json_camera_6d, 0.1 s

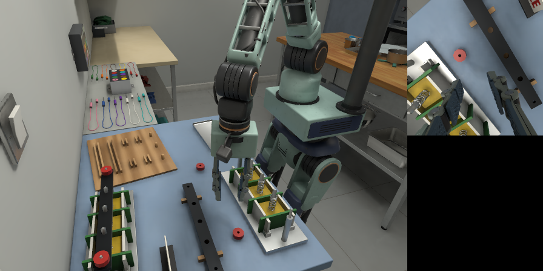R 64 136 668, 0 85 52, -100 -3 5, 43. Base. Camera 586, 1 -85 -53
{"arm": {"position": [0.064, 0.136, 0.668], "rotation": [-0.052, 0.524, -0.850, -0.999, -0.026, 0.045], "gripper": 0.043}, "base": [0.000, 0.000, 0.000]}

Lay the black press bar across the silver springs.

{"arm": {"position": [0.025, 0.156, 0.678], "rotation": [0.099, 0.514, -0.852, -0.995, 0.048, -0.087], "gripper": 0.031}, "base": [0.000, 0.000, 0.000]}
